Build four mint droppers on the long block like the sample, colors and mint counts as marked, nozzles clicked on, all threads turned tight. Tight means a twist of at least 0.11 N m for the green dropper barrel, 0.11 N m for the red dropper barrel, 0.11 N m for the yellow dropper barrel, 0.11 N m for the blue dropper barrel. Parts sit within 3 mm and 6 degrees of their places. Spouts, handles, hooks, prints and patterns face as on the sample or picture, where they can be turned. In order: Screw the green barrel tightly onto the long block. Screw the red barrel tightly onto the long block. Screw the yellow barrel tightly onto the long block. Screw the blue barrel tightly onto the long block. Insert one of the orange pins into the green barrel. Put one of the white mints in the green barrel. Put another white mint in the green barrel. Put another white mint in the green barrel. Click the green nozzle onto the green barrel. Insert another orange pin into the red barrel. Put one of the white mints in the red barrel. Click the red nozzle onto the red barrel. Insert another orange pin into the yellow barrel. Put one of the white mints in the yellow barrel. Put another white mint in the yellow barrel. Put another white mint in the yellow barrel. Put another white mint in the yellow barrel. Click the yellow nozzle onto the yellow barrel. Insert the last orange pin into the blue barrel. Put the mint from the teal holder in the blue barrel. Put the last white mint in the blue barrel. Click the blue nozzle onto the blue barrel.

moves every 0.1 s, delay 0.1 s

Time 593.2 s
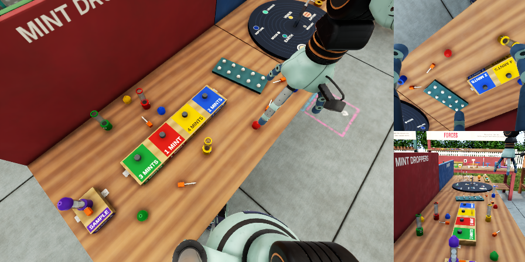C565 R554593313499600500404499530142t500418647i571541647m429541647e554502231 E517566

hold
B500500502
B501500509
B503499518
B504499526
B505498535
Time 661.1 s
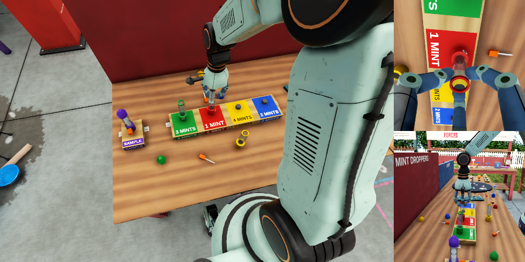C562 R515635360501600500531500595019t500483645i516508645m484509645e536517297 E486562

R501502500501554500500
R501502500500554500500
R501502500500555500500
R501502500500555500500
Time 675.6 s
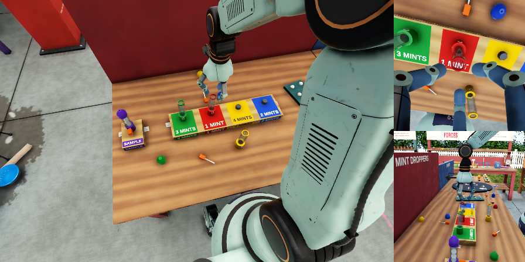C562 R517625358500600500600500500041t500471646i525514646m476515646e538513289 E486562

R520498475499453500500
R520503474500453500500
R520505474500452500500
R519506474499452499500
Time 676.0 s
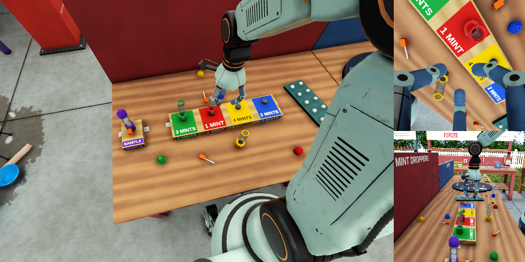C562 R525623347499600500576500565041t500472647i525514646m476515646e543508279 E486562

R519508475499453499500
R519510475499453500500
R519510475500452500500
R518510477500455500500
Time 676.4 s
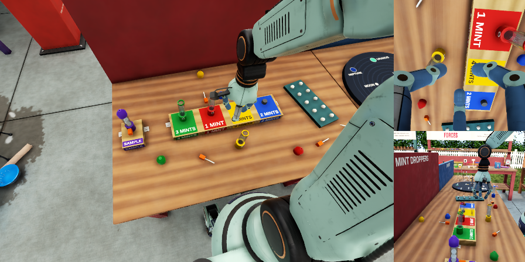C562 R534627335500600500514500599041t500472647i525514646m476515646e545506272 E486562

R517510479499459499500
R513508484500468499500
R508505489500478500500
R504503494499488500500
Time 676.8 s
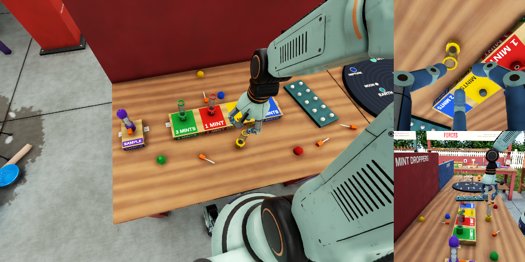C562 R541631326500600501455499589041t500472647i525514646m476515646e547505267 E486562

hold
hold
hold
R502506498
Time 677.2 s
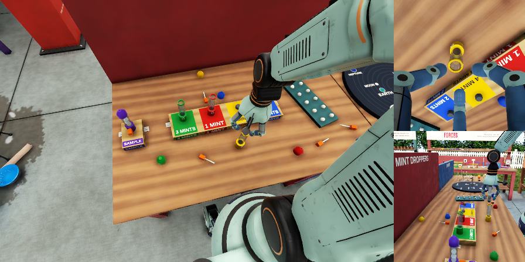C562 R542632325500600500446500584041t500472647i525514646m476515646e547504267 E486562

R504514497
R503521498
R501524500
R500520500
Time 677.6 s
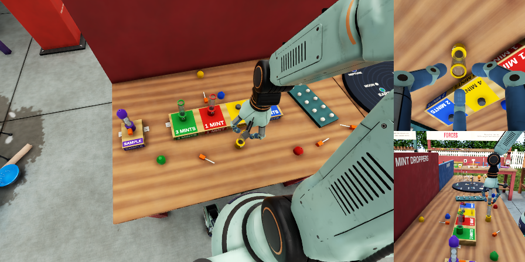C562 R543637324500600500446500584041t500472647i525514646m476515646e546505272 E486562

R500512500t500507500i495498500m505497500
R500506500t500513500i490495500m510494500
R500503500t500512500i490495500m510494500
Rt500506500i494497500m504497500
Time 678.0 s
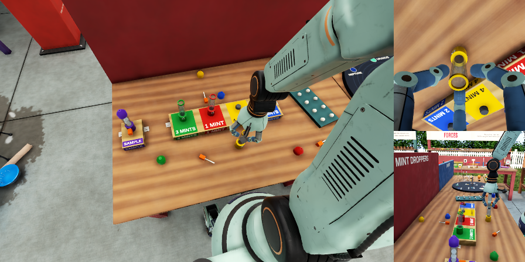C562 R543643324500600500446500584030t500478647i521512646m480512647e546507278 E486562

Rt500502499i499499499
Rt500511495i489493494m512492493
Rt500519489i478487486m523486485
Rt500525485i471483479m530483478
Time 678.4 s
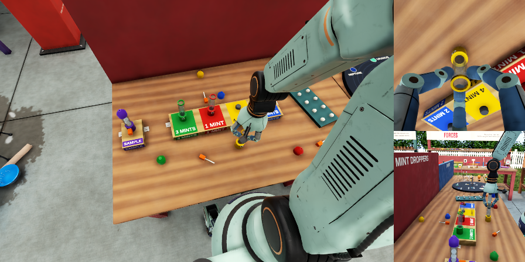C562 R543644324500600500446500584021t500483647i517510646m483510647e546507278 E486562

Ri472484480m529483479
R500498500500499500500
R500493500500495500500t500523487
R500486502500488500500
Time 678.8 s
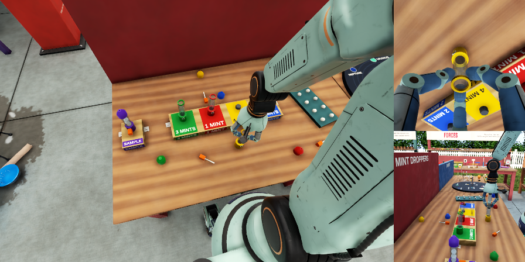C562 R543643324500600500446500584019t500485646i516510646m484510646e546507278 E486562

R500480509500474500500
R500477517500462500500
R500480524500456500500
R501485529500454500500
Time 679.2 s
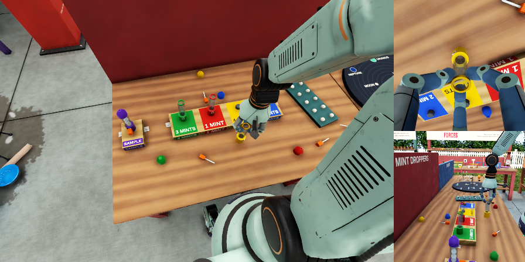C562 R543635328500600500419500559019t500485646i516510646m484510646e546506273 E486562

R501489533500454500500
R501492534500454500500
R501495534500453500500
R501497533500454500500
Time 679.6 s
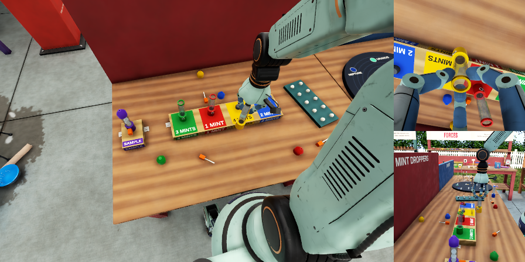C562 R543630342500600500400500493019t500485646i516510646m484510646e546508279 E486562

R500498531500457500500
R500499529500461500500
R500500521500471500500
R501501513500481500500
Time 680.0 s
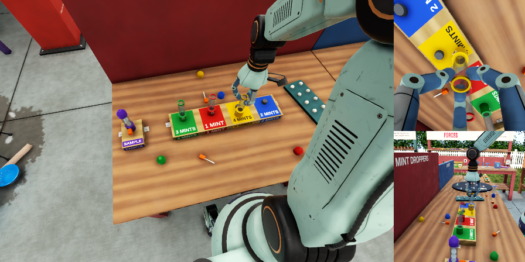C562 R544629356500600500425499434019t500485646i516510646m484510646e546512289 E486562

R501500506501491500500
R500500502
hold
hold
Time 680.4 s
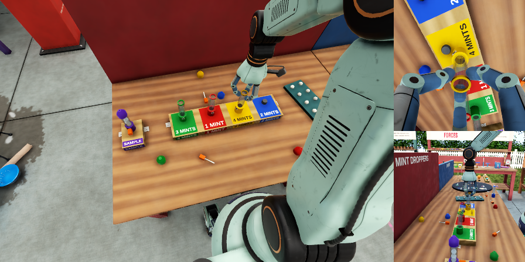C562 R544629359500600500438500422019t500485646i516510646m484510646e546513291 E486562

R503501510
R505503520
R505506521
R504508516
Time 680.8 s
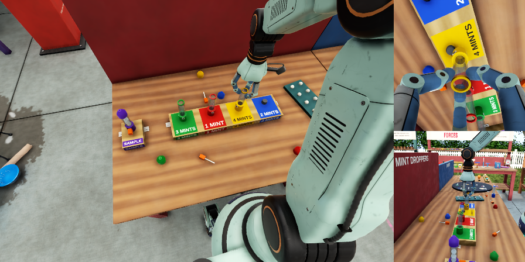C562 R545630364500600500438500422019t500485646i516510646m484510646e547515295 E486562

R502509508
R500510502
R500510500
R500509500
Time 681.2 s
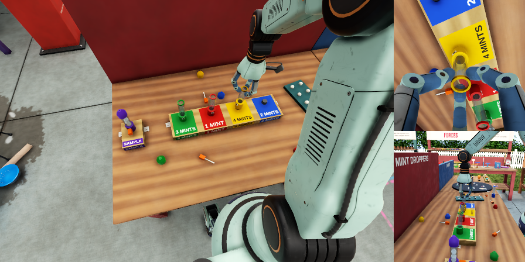C562 R546634368500600500438500422019t500485646i516510646m484510646e547518300 E486562

hold
hold
hold
R499503499500516500500
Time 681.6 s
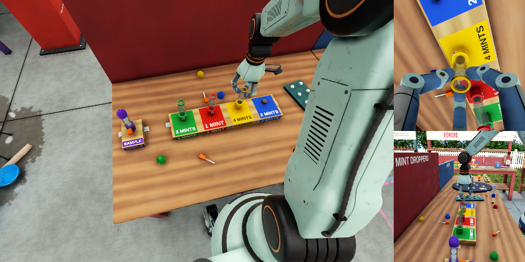C562 R546635368500600500438500422019t500485646i516509645m485510646e547518300 E486562

R499503499500533500500
R499503499500546500500i471485480m527482480
R499503499500554500500
R499503500500558500500
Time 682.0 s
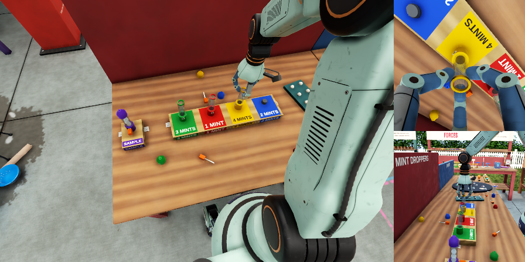C562 R546635368500600501407500464019t500484646i516509645m485510646e547518300 E486562

R499503500500558500500
R499503500500559500500
R499503501500559500500
R499503501500559500500
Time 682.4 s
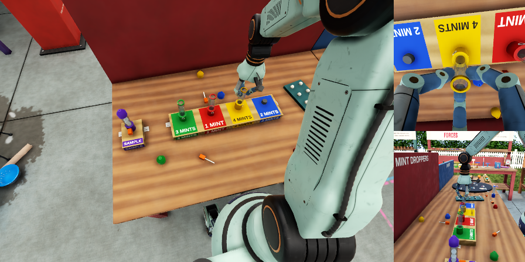C562 R546635368500600500413500549019t500484646i516509645m485510646e547518300 E486562

R499503501501558500500
R499503502501559500500
R499502502501559500500
R500502502500559500500
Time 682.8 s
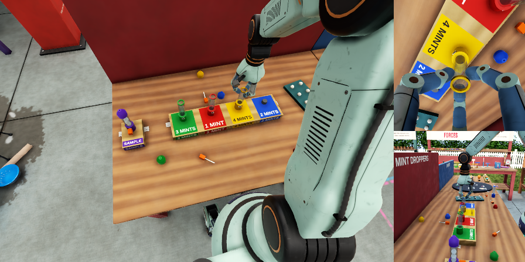C562 R546635368500600500482500598019t500484646i516509645m485509646e547518301 E486562

R500502502500558500500t500524486i471486481
R500502502501559500500
R501502502501559500500
R501502502501558500500
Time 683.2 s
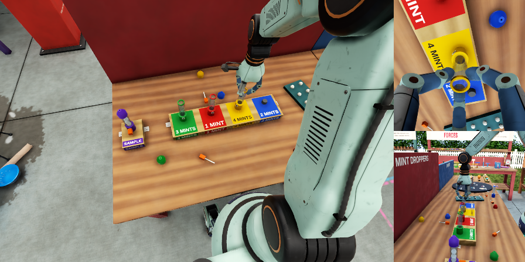C562 R546636368500600500564500577019t500484646i515509645m484509646e547518301 E486562

R501502502500559500500
R501502501500559500500
R501502501500559499500
R501502501500559499500
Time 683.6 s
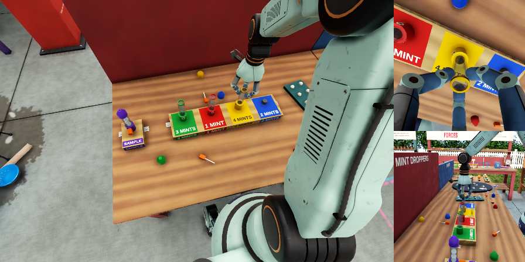C562 R545636368500600500600500500019t500484646i515509645m484509646e547518301 E486562

R501501500501558499500
R501501500501558499500
R501501500500557500500t500518490i479488487m522487487
R501501500500550500500t500506497i492496496m508495496
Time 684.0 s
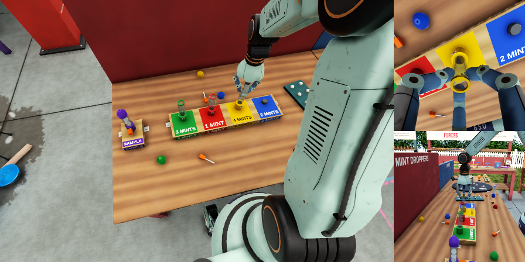C562 R546636368500600500564500423019t500484646i515510645m484509646e547518301 E486562

R501501499500539500500t500499500i501500500m499500500
R500501499500523500500t500497500i502502500m498501500
Rt500496500i504503500m496502500
R500501500t500489500i508505500m492505500
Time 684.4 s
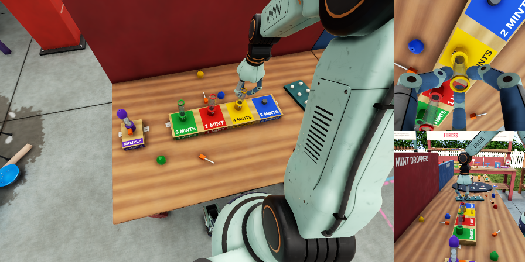C562 R546636368499600500522500402024t500481647i518511646m482510646e547518301 E486562

R500501500500497500500i507504501m493504500
R500500500500484500500t500494500i504502501m497502500
R500500500500469500500t500499500
R500499500500455500500
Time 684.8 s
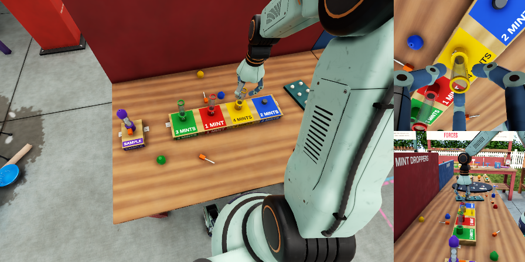C562 R546636368500600500538500407041t500471647i524515646m475514646e547518301 E486562

R500500499500446500500
R500500499499443500500
R500500500499442500500
R500500500500442500500
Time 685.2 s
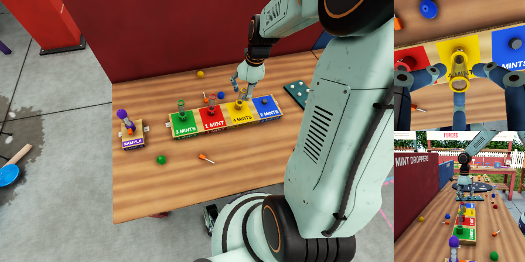C562 R546636368500600499593500463041t500471647i525515647m476514646e547518301 E486562

R500500500500441500500
R500500500500442500500
R500500500499443501500
R500500500499442501500
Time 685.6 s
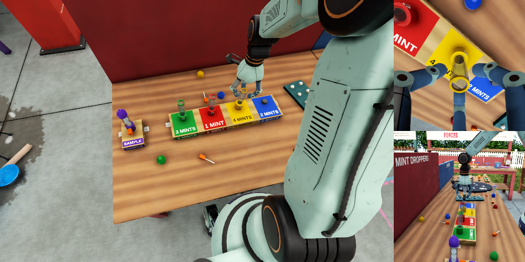C562 R546636368500600500588500548041t500472647i525515647m476514646e547518301 E486562

R500500500500442500500
R500500500500442500500
R500500500500442500500
R500500500500442500500
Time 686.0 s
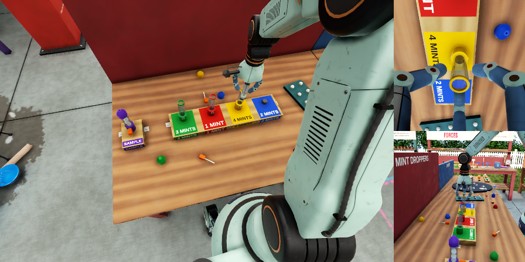C562 R546636368500600500519500598041t500472647i525515647m476514646e547518300 E486562

R500500500499442500500
R500500500499442500500
R500500500500442500500
R500500500500442500500
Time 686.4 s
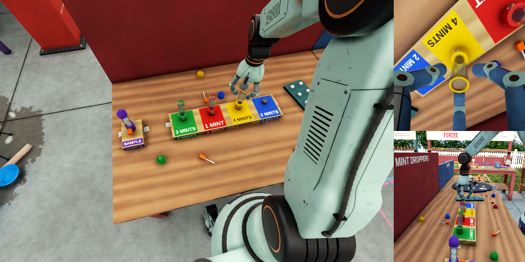C562 R546636368500600500436500577041t500472647i525515647m476514646e547518300 E486562

R500500500499443500500
R500500500499442500500
R500500500500442500500
R500500500500443500500
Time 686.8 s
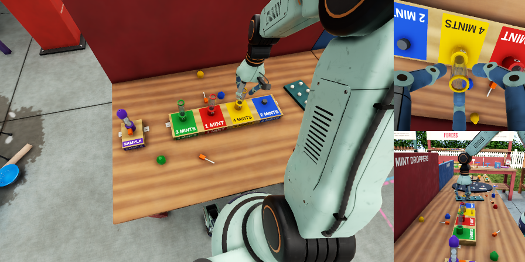C562 R546636368500600500400500500041t500472647i525515647m476514646e547518300 E486562

R500499500500443500500
R500500500499443500500
R500500500499443500500t500506500i495497500m504498501
R500500500500450501500t500512500i490494500m509495501
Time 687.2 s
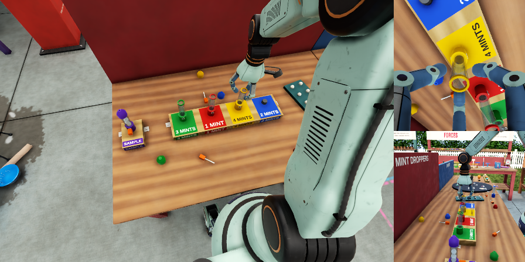C562 R546636368500600500435500424040t500472647i524515647m476514646e547518300 E486562

R500500500500460501500t500512500i490494500m510494500
R500500499500477500500t500503499i496497498m505497498
Rt500510495i487492493m513493493
R500500500t500519489i478486485m523487485
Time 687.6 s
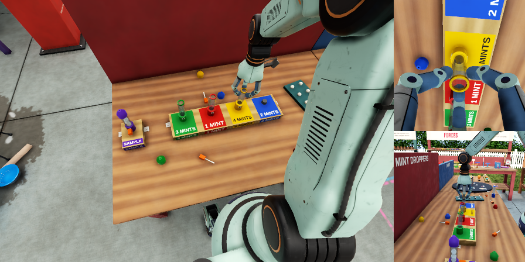C562 R546636367500600500479500402023t500480647i516510646m483509647e547518300 E486562

Rt500524486i473484480m528485480
Rt500523487i474484481m527485481
hold
R500498500
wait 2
R500498500500515500500
R500498500500533500500
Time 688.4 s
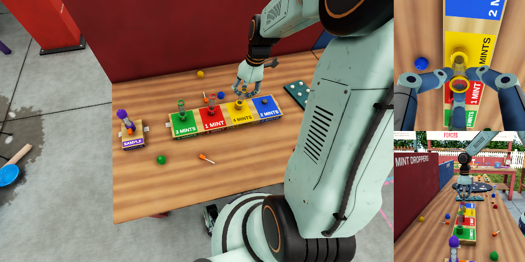C562 R546636368500600500478500402019t500483645i515509645m485509646e547518300 E486562

R500498500500546500500
R500498500500553500500
R500498500500556499500
R500498500500558499500
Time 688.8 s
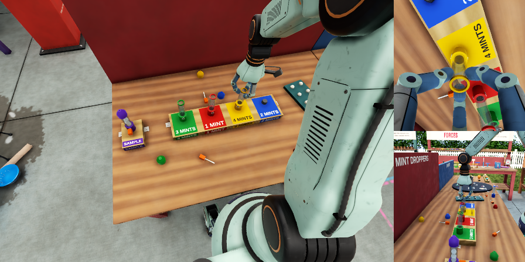C562 R546636368499600500425499434019t500483645i515509645m485509645e547518301 E486562

R500498500501558500500
R500498499501557500500
R500498500500557500500m525483482
R500498500500558500500
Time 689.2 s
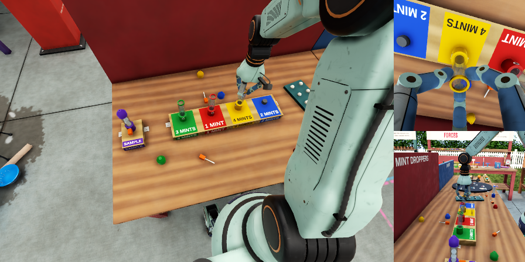C562 R546636368500600501401500516019t500483646i515509645m485509645e547518300 E486562

R500498500500557500500
R500498500500557500500
R500498500500557499500
R500498500500558499500
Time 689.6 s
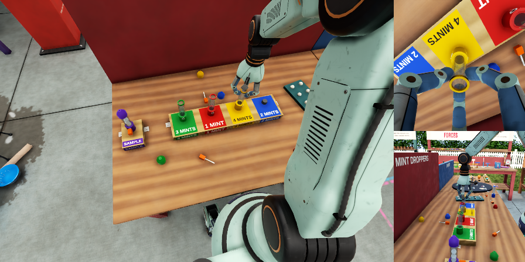C562 R546636368500600500448500585019t500482646i515509645m485509645e547518301 E486562

R500498500501558500500
R500498500501557500500
R500498500500558500500
R500498500500558500500
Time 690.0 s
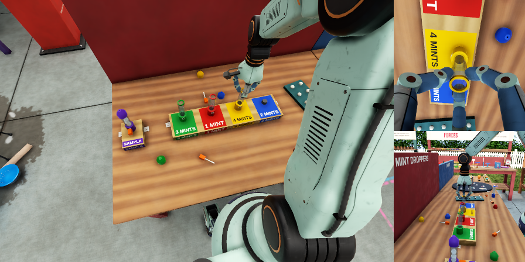C562 R546636368500600500532500595019t500482646i515509645m485509646e547518301 E486562

R500498500501557500500
R500498500501558499500
R500498500500559500500
R500498500500558500500
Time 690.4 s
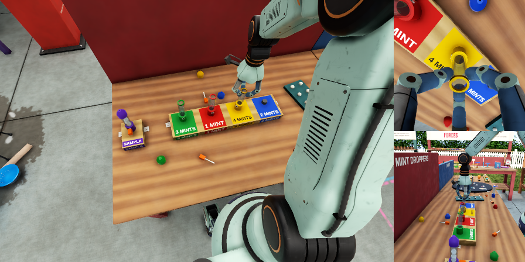C562 R546636368500600500593500536019t500482646i515509645m485509646e547518301 E486562

R500498500500557500500
R500498500500556500500t500517491i480488487m520487487
R500498500500550499500t500506498i493495497m507495497
R500498499500539499500t500499500i501500500m499500500
